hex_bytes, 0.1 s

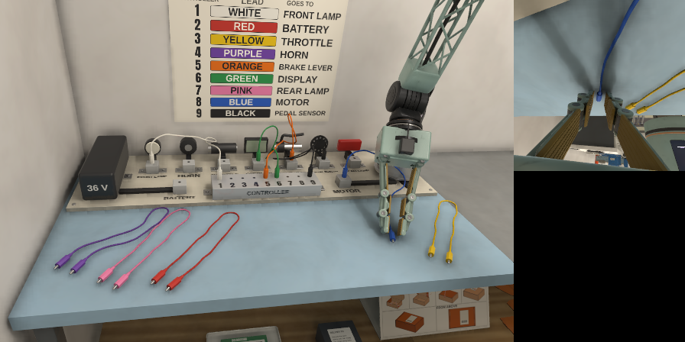R 369 535 727, -14 74 -66, 98 0 -21, 26. Base. Camera 1414, 3 49 87, 100 -6 0

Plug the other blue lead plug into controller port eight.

8008008008007F7800E8A800800800
